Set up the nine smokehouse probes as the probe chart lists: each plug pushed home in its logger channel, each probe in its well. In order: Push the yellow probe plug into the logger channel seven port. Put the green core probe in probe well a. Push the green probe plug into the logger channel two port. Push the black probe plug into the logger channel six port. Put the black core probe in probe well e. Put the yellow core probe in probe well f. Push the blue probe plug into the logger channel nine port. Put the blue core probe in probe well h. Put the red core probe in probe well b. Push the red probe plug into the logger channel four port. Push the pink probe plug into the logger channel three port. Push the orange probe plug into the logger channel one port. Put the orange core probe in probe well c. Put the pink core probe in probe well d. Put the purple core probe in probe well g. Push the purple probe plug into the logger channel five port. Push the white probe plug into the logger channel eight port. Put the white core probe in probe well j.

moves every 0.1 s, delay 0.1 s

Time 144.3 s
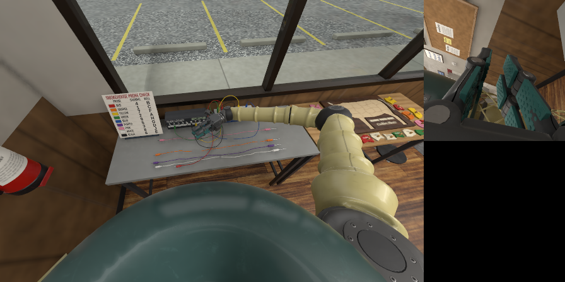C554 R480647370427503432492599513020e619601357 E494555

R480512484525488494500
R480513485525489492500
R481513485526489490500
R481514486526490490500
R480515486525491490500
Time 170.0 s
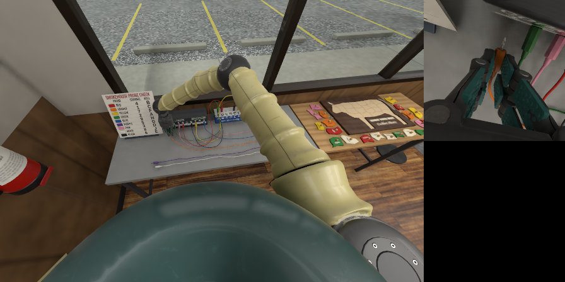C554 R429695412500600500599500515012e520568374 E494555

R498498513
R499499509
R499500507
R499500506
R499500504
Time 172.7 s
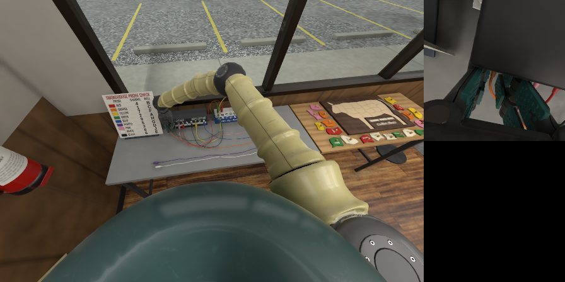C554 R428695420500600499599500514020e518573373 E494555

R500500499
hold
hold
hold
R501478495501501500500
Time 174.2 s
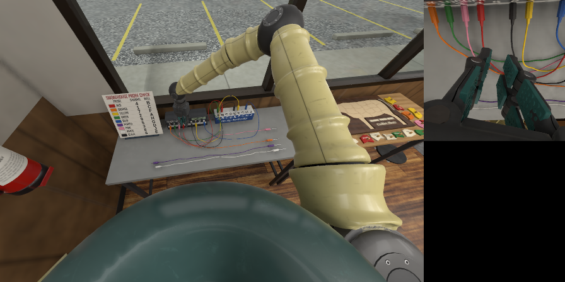C554 R464666409500600501597501476020e552534373 E494555

R553492492499512500500e539477492
R553493492499513500500e540480491
R553494493499513499500e540482490
R554495494499513499500e539484489
R554497495499513499500e538486489
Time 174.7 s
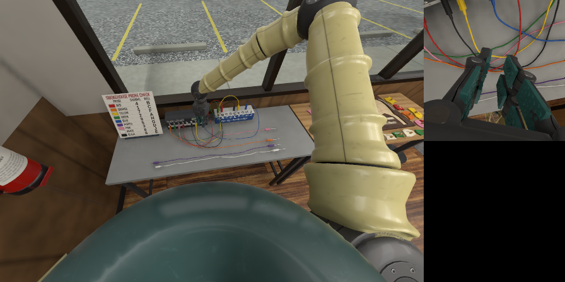C554 R493663405500600500589500454020e574523367 E494555

R553499497500512500500e538488488
R553501498500512500500e537491488
R554503498499513499500e536495488
R554503499499513499500e536495487
R553503499500512499500e535496486
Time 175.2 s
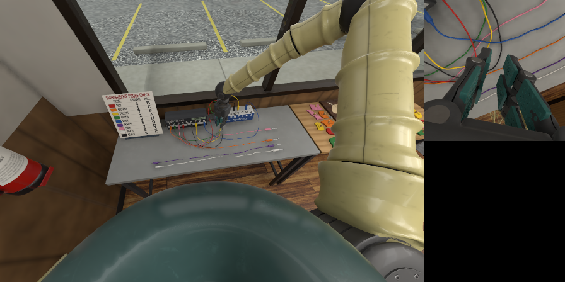C554 R522664403500600500575500434020e594519360 E494555

R553503499500512500500e534496485
R553504498500513500500e534498484
R553505498500513499500e533500484
R552506498500512499500e532501484
R552507497500512500500e531501483
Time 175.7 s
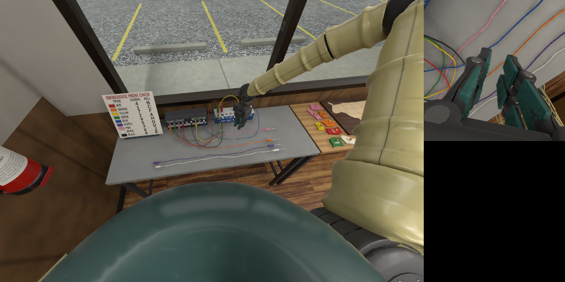C554 R551666402500600500558500419020e613518351 E494555

R552508496500513500500e530502483
R552508495500513499540e531504482
R552509495499512499540e530505482
R552511495499512499540e528506482
R551512496500513499536e526507483
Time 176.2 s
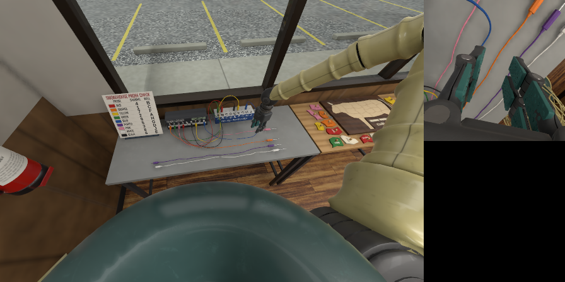C554 R579671399500600500538500407059e630521341 E494555

R549516496500513500500e524510485
R543525496500512500500e517515493
R534534497500512499500e509520502
R518537499500509499500e499521511
R506533499500505499500e493519515
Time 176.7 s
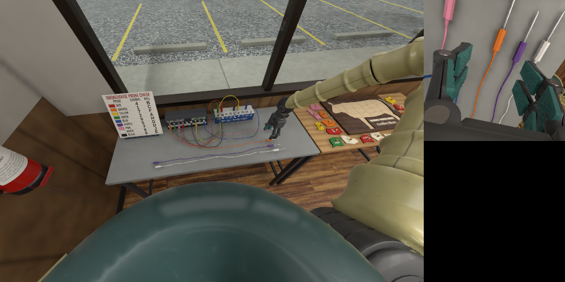C554 R599686397499600499517499401072e638530339 E494555

R500519500
R498505499501501500500
hold
hold
hold
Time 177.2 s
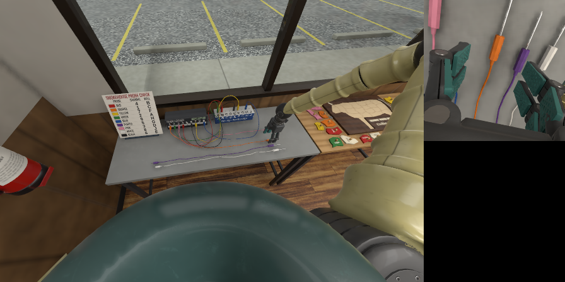C554 R600691397500600500514500401072e636533341 E494555

hold
hold
R499499500
hold
hold
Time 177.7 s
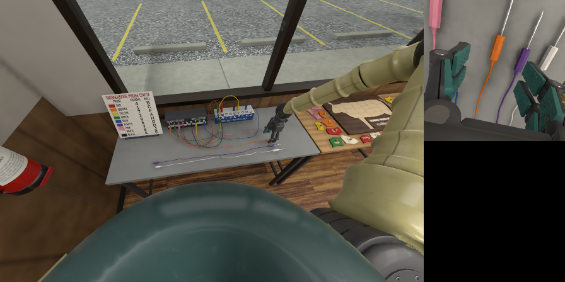C554 R599691397500600500514500401072e636533341 E494555

hold
R502508501500495500460
R504516501500492500460
R503520501500494499460
R501519501500498499471e497515508
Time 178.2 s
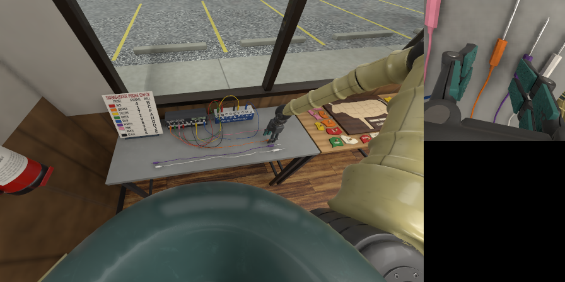C554 R601696398500600500522500402032e635537343 E494555

R499514500e499512505
R500509499e499507503
R500506500e498504503
R499505500e499503502
Re499501501
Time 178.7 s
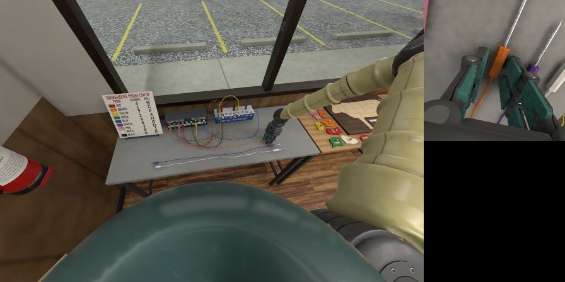C554 R601702398500600500522500402027e635541346 E494555

R499502500500500500490
R499502499500500500490
R500502499500500500477
R500502499
hold
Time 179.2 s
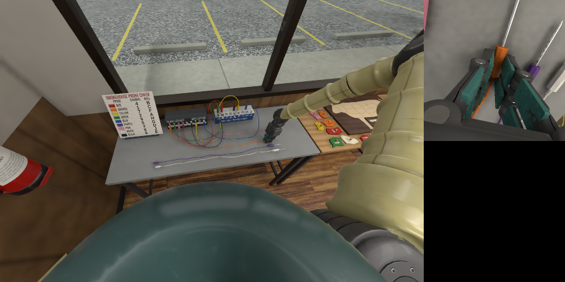C554 R601702398500600500522500403013e635541346 E494555

hold
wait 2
R495484499501499506500
R491467499501498513500
R488462500501496521500e551505452
R484468500501496526500e550519452
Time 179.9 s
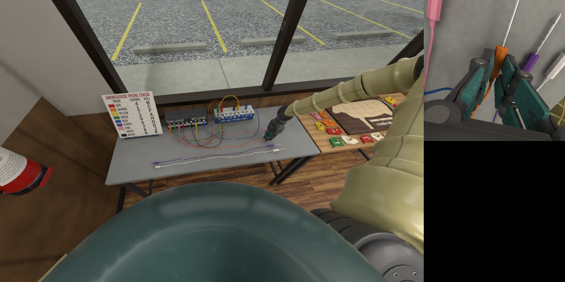C554 R597691398483599501525505403013e647541334 E494555

R480471504503497529500e546529454
R476471508505498530500e542539456
R474470509505500530500e538547457
R474470508505502530500
R475471508506503529500
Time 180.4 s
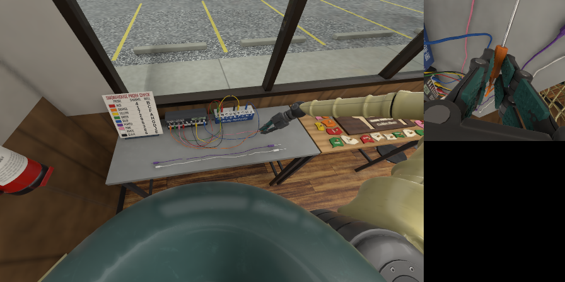C554 R584676401437577507519524405013e666560312 E494555

R475473509506505528500
R474476510505506528500e507525489
R473477510505507528500e501518500
R472478511505509528500e498516504
R472479511504511527500e496516507
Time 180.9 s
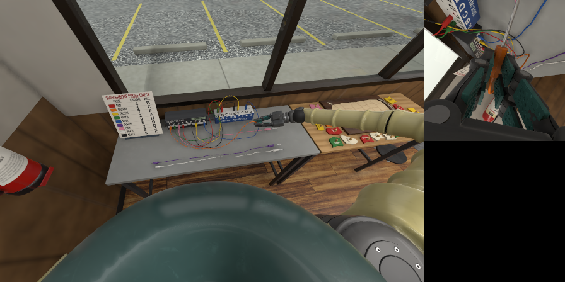C554 R571664407410537522493536407013e669572308 E494555

R473480510503512526500e496516507
R473481510503512526500e493519511
R473482510502514526500e494525508
R473482511501516525500e494529506
R473484511499516525500
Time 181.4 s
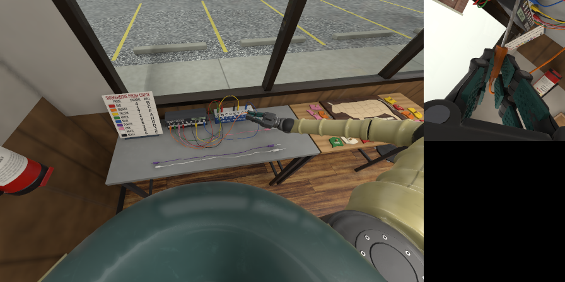C554 R556654413410493544456528415013e666583313 E494555

R474484511498517525500
R474487511497518524500
R473489510495518523500
R474490511493519522500
R474490513490520520500
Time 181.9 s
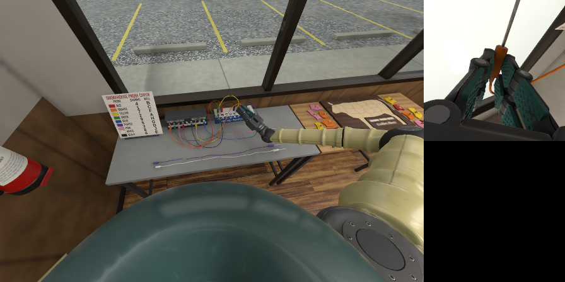C554 R543648419438465570426497433013e659599320 E494555

R474492514488521515500
R475495516486521510500
R477499518486521501500
R478503521485520492500
R481511524485517484500e476501525
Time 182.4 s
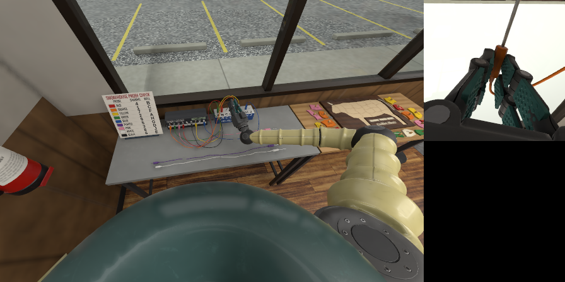C554 R531646429473479594408478469013e647608332 E494555

R486521526486514479500e476502523
R490530528489510481500e476505521
R493538530493506488500
R496531523497503494500
R498515510
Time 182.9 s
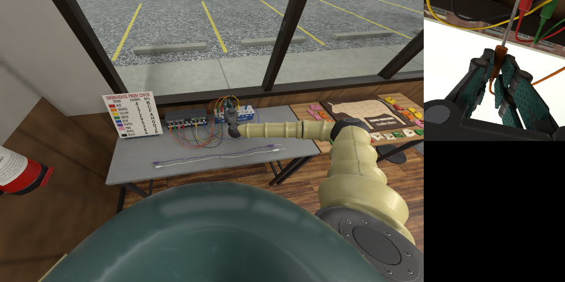C554 R527661443486499599401500486013e635611342 E494555

hold
hold
hold
hold
hold
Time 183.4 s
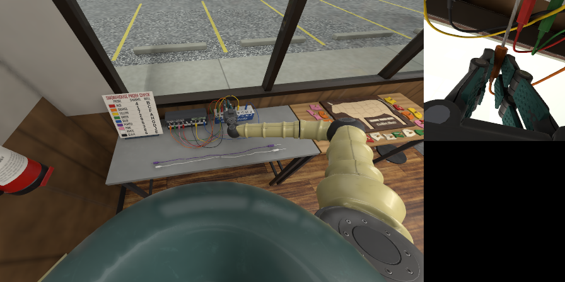C554 R526662444486500599401500486013e634611343 E494555

hold
R504503508
R507507516
R506507517
R503504514
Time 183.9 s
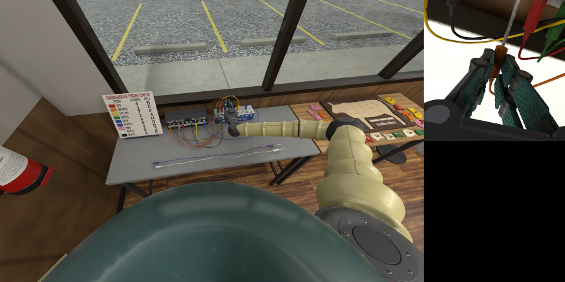C554 R529665449486499599401500486013e633611343 E494555

R500501508
R499501503
R499503500
R500505500
R500505500
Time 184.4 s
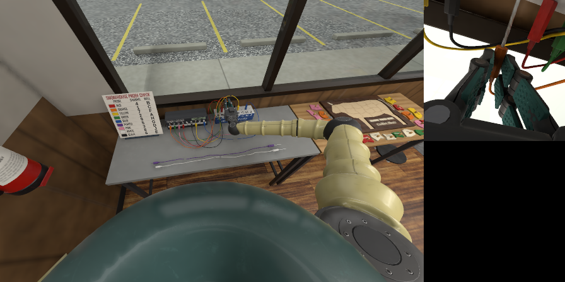C554 R529666451486500599401500486013e632612344 E494555

R500505500
hold
R499501499
hold
hold
hold
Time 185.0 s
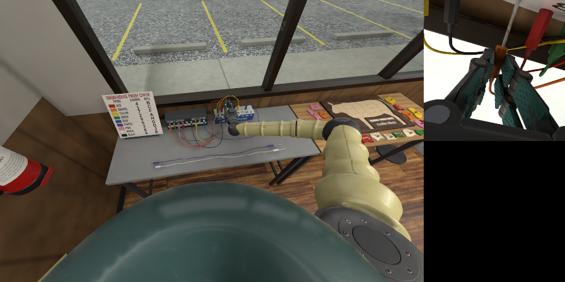C554 R529668451486500599401500486013e632612344 E494555

hold
hold
R500499499499500500500
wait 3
R500511499e498508498
R500522499
R500526499
